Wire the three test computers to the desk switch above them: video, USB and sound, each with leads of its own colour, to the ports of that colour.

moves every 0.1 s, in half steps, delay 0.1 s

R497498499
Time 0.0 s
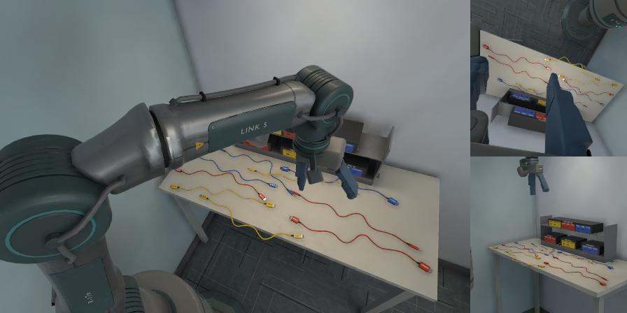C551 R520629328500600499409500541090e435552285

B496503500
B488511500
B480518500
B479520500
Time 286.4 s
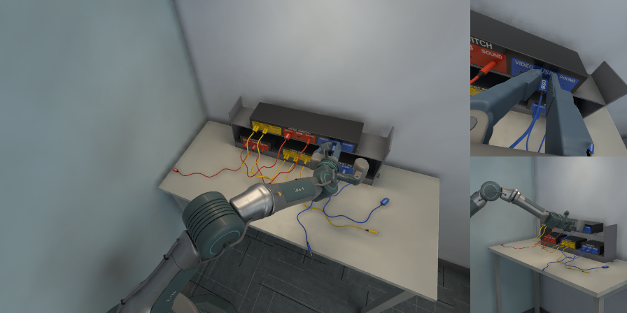C551 R568687403547531583588493453014e465622306

R502496520501500497500
R502496527
R500496527504500499500
R502494527
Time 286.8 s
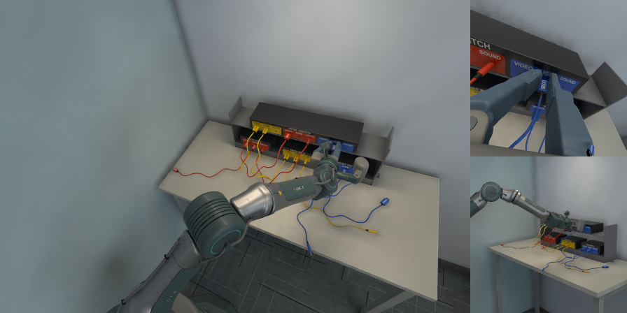C551 R569687404547531583588493453014e465623307

R501496525
R498496513
R497496503502500499500
R495496497
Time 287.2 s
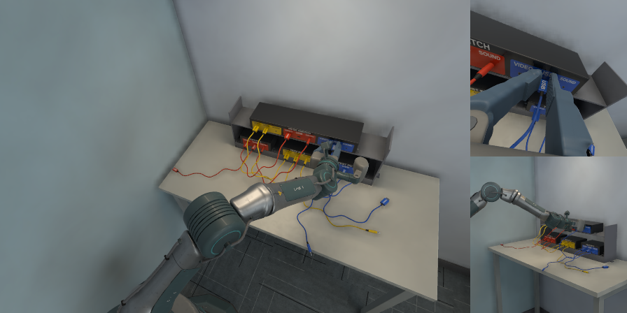C551 R569687404547530583588493452014e465624307

R494496495500498500500
hold
hold
hold
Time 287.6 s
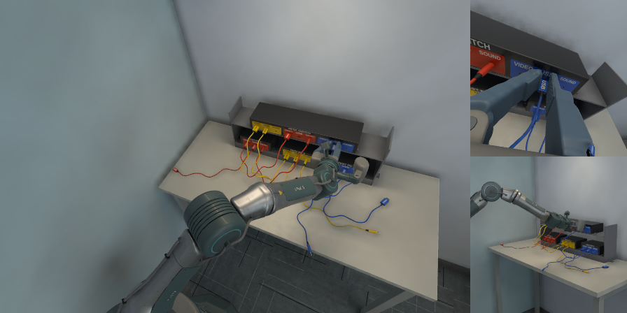C551 R569687404547530583588493453014e465623306

R494496500500500500510
R496496501500500500506
hold
R496494499
R493484492500502500500
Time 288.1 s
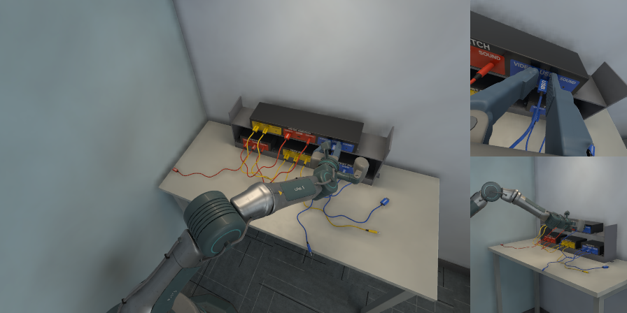C551 R569687404547530583588493453020e465623306

R490472482499506503500
R482456464498514507500
R475452452496522512503
R470464446492528517500
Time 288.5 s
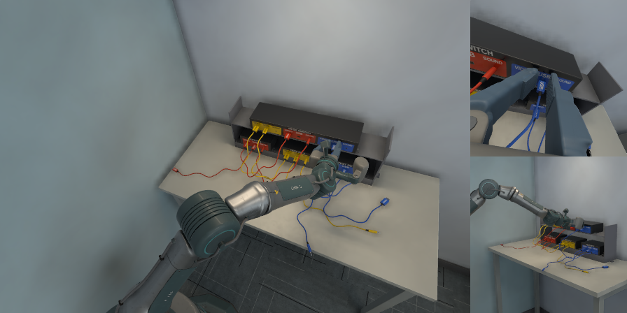C551 R568682401550532580586495448020e461618304

R470486446491530521505
R471502447492532523500
R471506446492534521500
R468506446492534520500
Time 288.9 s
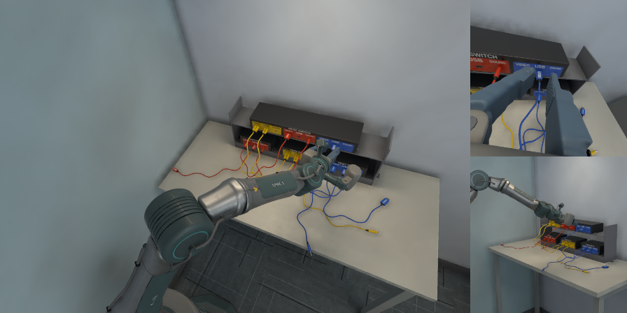C551 R562678390561543567573503432025e450607300

R467508444493536519503
R467508445494536517500
R466510445493536517500
R466508443493536515500
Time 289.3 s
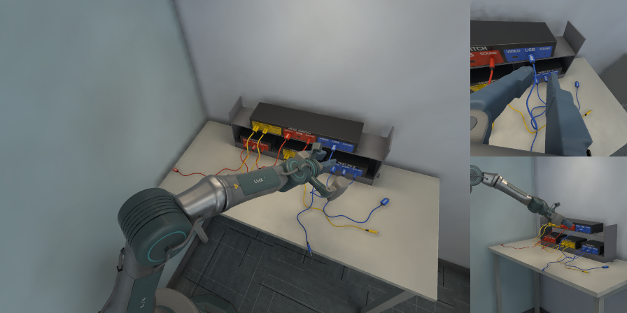C551 R556679379569554548553508415028e442601297

R466508442493538512504
R465508443494538513500
R466508445493538513500
R469508446494538511500
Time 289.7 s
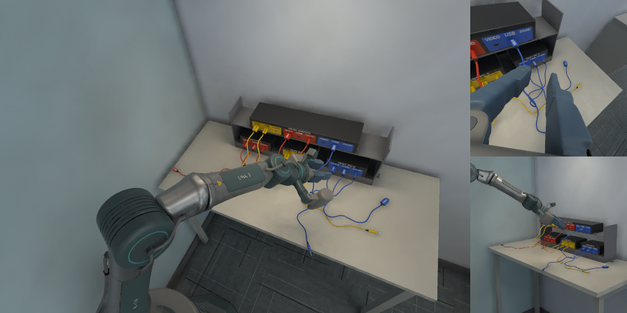C551 R550681367573562527528509404032e435598296

R470510448493538509504
R470512450492540508500
R470512450492540506500
R471514454492540504500
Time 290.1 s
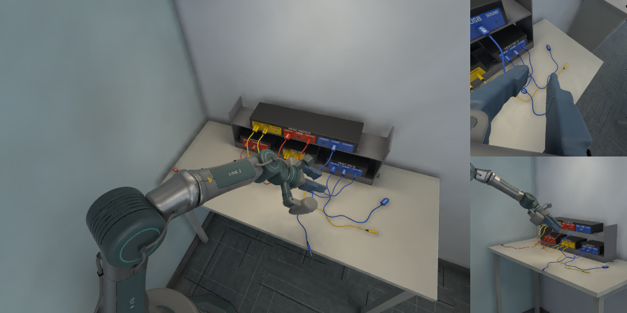C551 R544683356573568503500505400036e432597296

R472516455491538505503
R475520460489538504500
R475522463488538503500
R478524465488540501500
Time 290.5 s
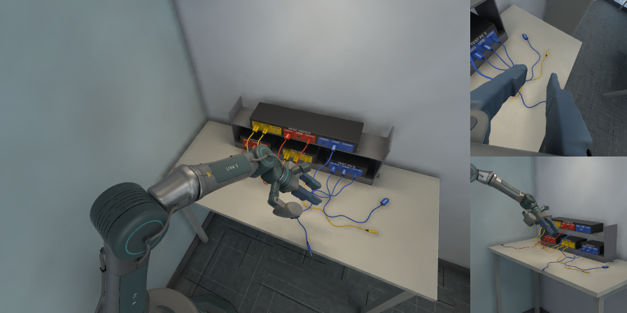C551 R538687347569570479472499404039e433598300

R479524467487538500504
R480526471487538499500
R480528474486538498500
R482534478485538496500
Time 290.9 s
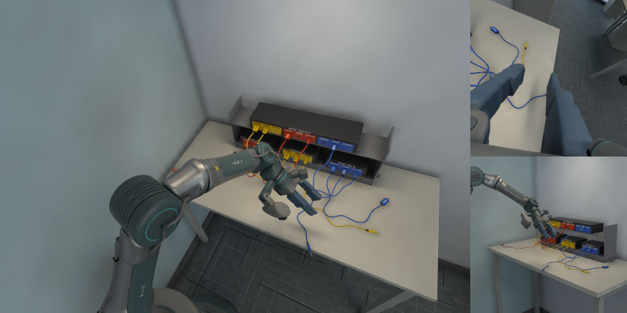C551 R534693340560567456447491416043e437604308

R485536481484536495503
R487538487482536494500
R488540489481534494500
R490544493481534492500
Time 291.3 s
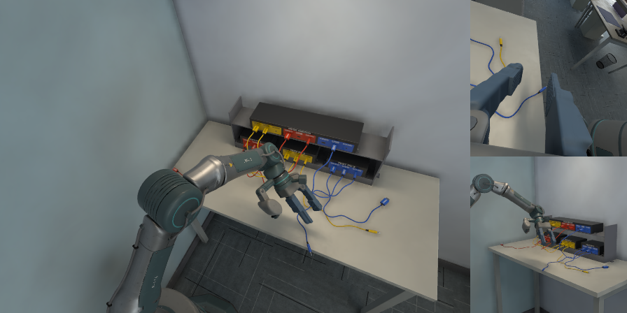C551 R531700336547559434426485434046e445614318

R491546495483534491503
R492546497482534489500
R492546497483534488500
R493544496483532486500
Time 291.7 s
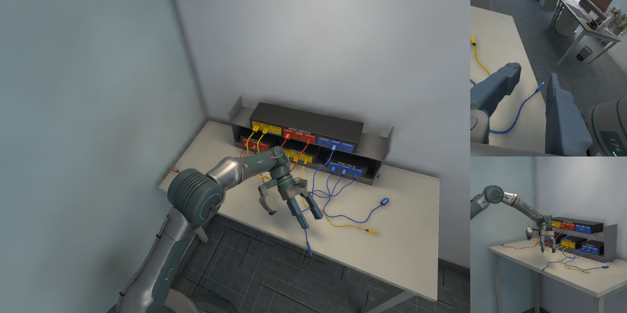C551 R529710336531547418412483456049e454630328

R493542496483530486503
R491536498487526488500
R491528499489522491500
R494518499492516493500
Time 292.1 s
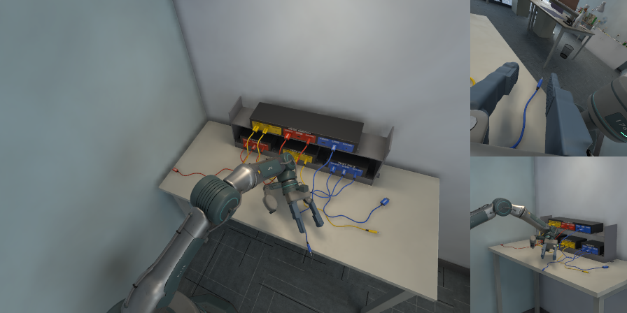C551 R528720335516535408403488479052e461648335

R496512498494510495500
hold
hold
hold
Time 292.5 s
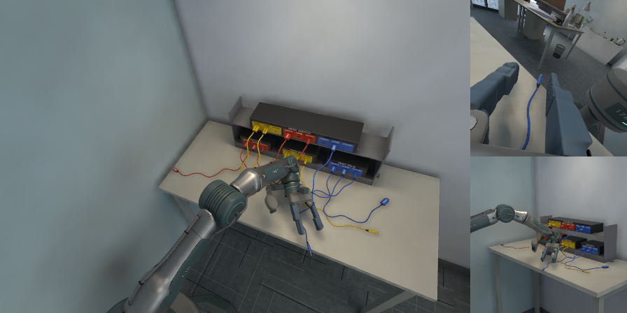C551 R528723335509530405401491487052e464656336

hold
hold
hold
R496498498
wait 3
R500500489501500498492
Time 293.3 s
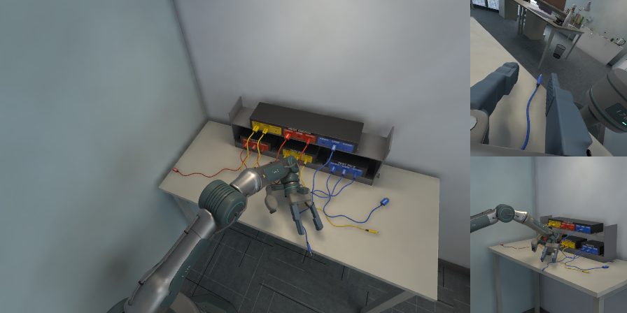C551 R527723335509531405401491487052e464656336

R503506477501502498475
R507512462
R508518454500502500481
R508520458498502499500
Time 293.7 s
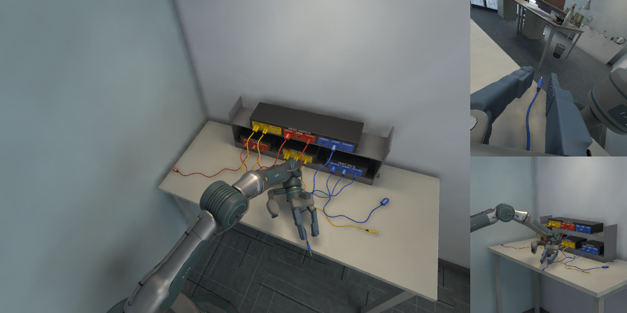C551 R529725330509531405401492488023e465655335

R506520468
R505518481
R502516490
R500514496
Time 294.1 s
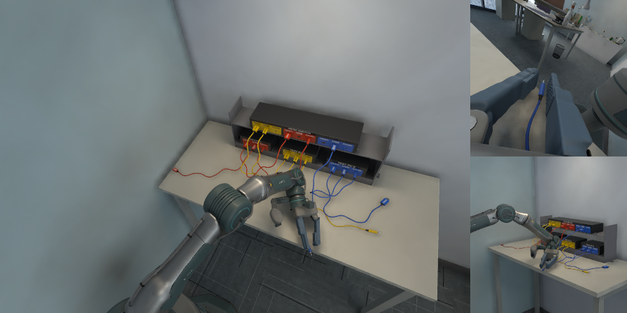C551 R531730324508530405401492489019e468655332

R499512497
hold
R498502499
R498502499502500501482
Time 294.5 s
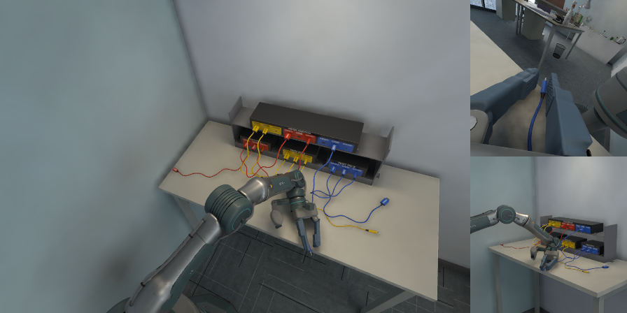C551 R531732324508530405401492489019e468657332

hold
hold
hold
hold
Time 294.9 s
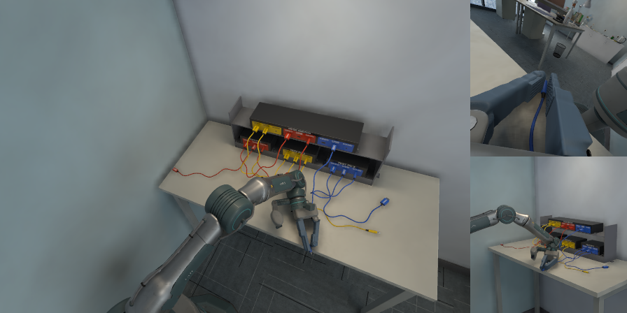C551 R531732324508530405401492489007e468657332

hold
R497484503502498501500
R495468502504494501500
R490448492509486506500
R483444478510480513500
R477452463510476520500
